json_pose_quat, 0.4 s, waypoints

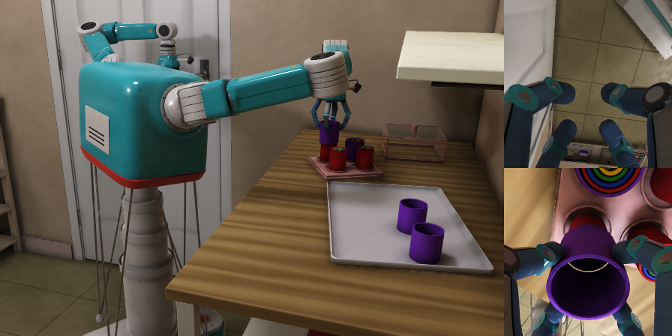R 485 -306 130, -1 -1 -100, -86 -51 1, 52, tips 0 -33 122, 33 0 122, 0 33 123, -33 0 122. L 302 385 161, -1 0 -100, 0 -100 0, 31, tips 0 23 123, 22 0 123, 0 -22 123, -22 0 123. Base. Camera -526 -1283 474, 56 76 -33, 81 -59 1
{"right": {"position": [0.485, -0.306, 0.130], "rotation": [0.006, 0.870, -0.493, -0.004], "gripper": 0.052, "thumb": [0.000, -0.033, 0.122], "index": [0.033, 0.000, 0.122], "middle": [0.000, 0.033, 0.123], "ring": [-0.033, 0.000, 0.122]}, "left": {"position": [0.302, 0.385, 0.161], "rotation": [0.001, -1.000, 0.000, 0.003], "gripper": 0.031, "thumb": [0.000, 0.023, 0.123], "index": [0.022, 0.000, 0.123], "middle": [0.000, -0.022, 0.123], "ring": [-0.022, 0.000, 0.123]}, "base": [0.000, 0.000, 0.000]}

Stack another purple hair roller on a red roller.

{"right": {"position": [0.486, -0.307, 0.079], "rotation": [0.006, 0.870, -0.493, -0.003], "gripper": 0.039, "thumb": [0.000, -0.031, 0.122], "index": [0.032, 0.000, 0.123], "middle": [0.000, 0.031, 0.123], "ring": [-0.031, 0.000, 0.123]}, "left": {"gripper": 0.032, "index": [0.023, 0.000, 0.123], "middle": [0.000, -0.023, 0.123], "ring": [-0.023, 0.000, 0.123]}}
